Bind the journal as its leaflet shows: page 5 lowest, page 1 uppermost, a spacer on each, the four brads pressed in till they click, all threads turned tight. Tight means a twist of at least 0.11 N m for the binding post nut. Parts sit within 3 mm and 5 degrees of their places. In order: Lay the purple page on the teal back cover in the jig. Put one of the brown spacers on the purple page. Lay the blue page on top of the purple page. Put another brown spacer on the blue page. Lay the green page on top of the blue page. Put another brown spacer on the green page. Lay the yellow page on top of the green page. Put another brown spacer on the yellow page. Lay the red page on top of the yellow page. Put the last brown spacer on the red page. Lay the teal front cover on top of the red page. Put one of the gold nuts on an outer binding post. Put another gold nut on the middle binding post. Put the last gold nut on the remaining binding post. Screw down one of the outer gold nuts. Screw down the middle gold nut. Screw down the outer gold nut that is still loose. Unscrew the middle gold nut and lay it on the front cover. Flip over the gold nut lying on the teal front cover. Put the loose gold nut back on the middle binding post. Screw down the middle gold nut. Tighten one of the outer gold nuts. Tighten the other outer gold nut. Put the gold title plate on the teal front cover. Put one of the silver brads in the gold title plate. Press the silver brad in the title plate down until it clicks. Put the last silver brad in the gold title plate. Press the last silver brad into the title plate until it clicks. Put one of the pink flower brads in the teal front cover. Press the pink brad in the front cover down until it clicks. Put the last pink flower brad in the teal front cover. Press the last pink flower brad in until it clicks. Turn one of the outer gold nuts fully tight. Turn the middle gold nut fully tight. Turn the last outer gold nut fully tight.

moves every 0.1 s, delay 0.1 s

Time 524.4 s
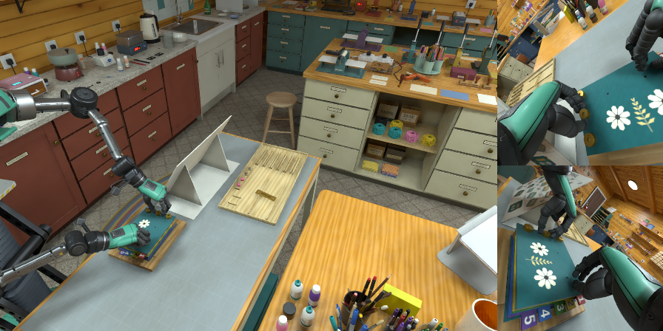C538 R410722431536590524575457549003t515538624i523556626m506556626r490540566l479539560e308688359 L414724467499600500401499511019t514471625i524436625m506438625r490457556l478458551e344646536

L502502499500440500500i500505500e522519458
L502501499500440500500t501497499i500507499m500505500
L502501499500440500500i500506500m500506500
L500502500500441501500t501494499i500501500m500502499e516516447
L500503499500442501500t502488498i499501499m500503498r500500499l500500498
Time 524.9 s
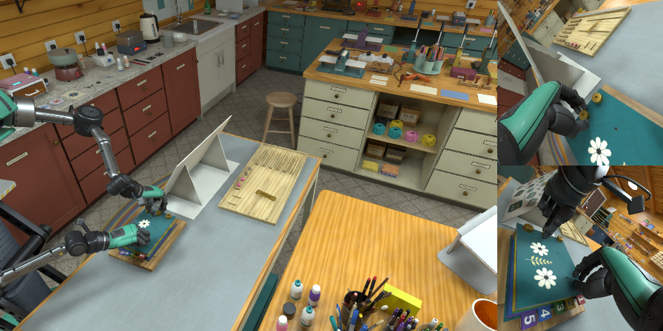C538 R410722431536590524575457549003t515538624i523556626m506556626r490540566l479539560e308688359 L415723467501600499439500421016t514472625i524441626m506441627r490459566l479461560e353656517

L500503499501458501500t502484496i499504498m500504497r500500497l501500497
L501505499501482501500t503485496i499506498m499506497
L502505501500514501500t502488497r500500497l501499497
L503504501500540501500t502491497i498506498m500506497r500500497e495492531
Rt498487503 L503504502500555500500t502490497m500506497l500500498e492486544
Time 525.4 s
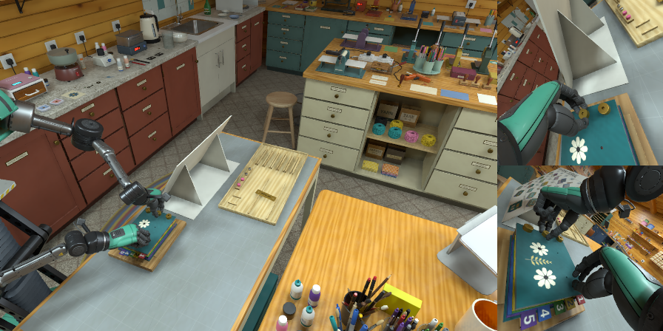C538 R410722431536590524575457549003t516539624i523556626m506556626r490540566l479539560e308688359 L415723466500600500484500401013t514468625i524440626m506441626r490459563l479461557e356659504

L503504501500559500500t502488496i498507497r500500497l500500498e488483547
L503504501500560501500t502486496i499506498l500500498e485482546
Rt498487502 L504504501501560501500r500499497l500499498e482482543
L504504501501560501500l500499498e481481539
Rt498486502 L503504501500560501500e482480533
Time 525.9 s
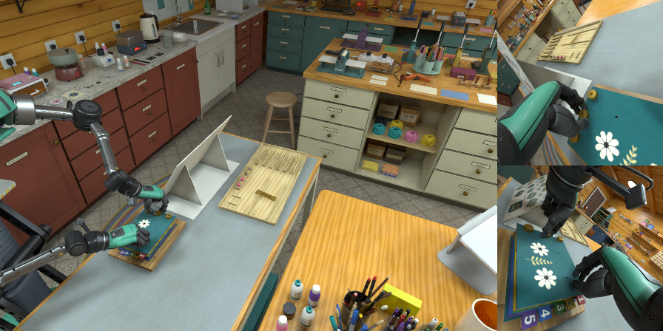C538 R410722431536590524575457549002t515539624i523556626m506556626r490540566l479539560e308688359 L414724467500600500409500457013t515469625i524441625m506442625r490459559l479460553e349651527

L503504501500556501500t501486496r499499498l500499499e486481525
L503505501500551501500e493480516
L503504501500543500500t500490498i499504499m500503499r500499499e499482508
L503503502499525500500t500497500i500501500m500501500r501500501
L503502502499504500500t500501500i500499500m500499500r501501501l500501500
